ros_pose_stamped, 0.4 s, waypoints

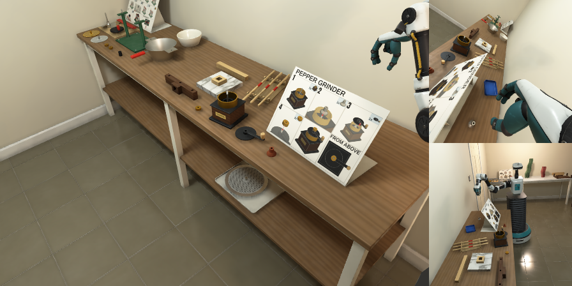R 552 -587 361, 0 0 -100, 93 -36 0, 38, tips 15 20 124, 24 73 125, 6 73 125, -10 40 66, -22 39 60. Base. Camera 243 514 909, 56 -52 -65, -72 -69 -7
pose: {position: {x: 0.5518, y: -0.5870, z: 0.3613}, orientation: {x: -0.823, y: -0.568, z: 0.001, w: 0.000}}
gripper: {position: 0.0381}
thumb: {thumb_x: 0.0147, thumb_y: 0.0201, thumb_z: 0.1243}
index: {index_x: 0.0237, index_y: 0.0731, index_z: 0.1251}
middle: {middle_x: 0.0064, middle_y: 0.0734, middle_z: 0.1249}
ring: {ring_x: -0.0101, ring_y: 0.0405, ring_z: 0.0660}
little: {little_x: -0.0217, little_y: 0.0387, little_z: 0.0597}
base: {forward: 0.0000, left: 0.0000, turn_left: 0.000}

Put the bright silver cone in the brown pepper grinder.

pose: {position: {x: 0.5513, y: -0.5864, z: 0.3619}, orientation: {x: -0.823, y: -0.568, z: 0.001, w: 0.000}}
thumb: {thumb_x: 0.0148, thumb_y: 0.0199, thumb_z: 0.1242}
index: {index_x: 0.0240, index_y: 0.0739, index_z: 0.1248}
middle: {middle_x: 0.0063, middle_y: 0.0735, middle_z: 0.1249}
little: {little_x: -0.0215, little_y: 0.0386, little_z: 0.0597}
base: {forward: -0.0254, left: -0.0340, turn_left: 0.041}
